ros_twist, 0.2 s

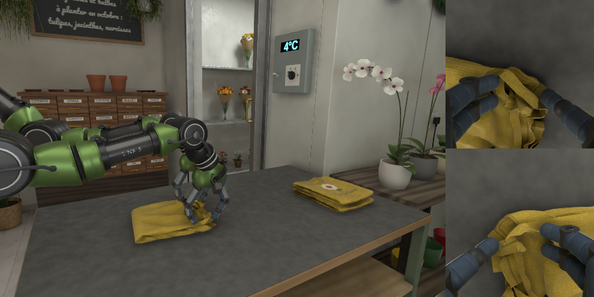R 734 -38 838, -11 10 -99, -99 -8 10, 42, tips 0 -30 145, 12 29 147, -12 29 147. L 727 81 838, -10 -11 -99, 99 4 -10, 43, tips 0 30 145, 12 -29 146, -12 -29 146. Base. Camera 571 -671 1166, 31 93 -22, 95 -32 1

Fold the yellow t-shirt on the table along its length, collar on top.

right_twist: {linear: {x: 0.013, y: 0.000, z: -0.001}, angular: {x: -0.02, y: -0.10, z: 0.00}}
right_gripper: {position: 0.043}
right_thumb: {thumb_x: 0.000, thumb_y: 0.000, thumb_z: 0.000}
right_index: {index_x: 0.000, index_y: 0.000, index_z: 0.000}
right_middle: {middle_x: 0.000, middle_y: 0.000, middle_z: 0.000}
left_twist: {linear: {x: 0.014, y: 0.005, z: 0.000}, angular: {x: -0.01, y: -0.10, z: 0.00}}
left_gripper: {position: 0.043}
left_thumb: {thumb_x: 0.000, thumb_y: 0.000, thumb_z: 0.000}
left_index: {index_x: 0.000, index_y: 0.000, index_z: 0.000}
left_middle: {middle_x: 0.000, middle_y: 0.000, middle_z: 0.000}
cmd_vel: {linear: {x: 0.000, y: 0.000}, angular: {z: 0.00}}
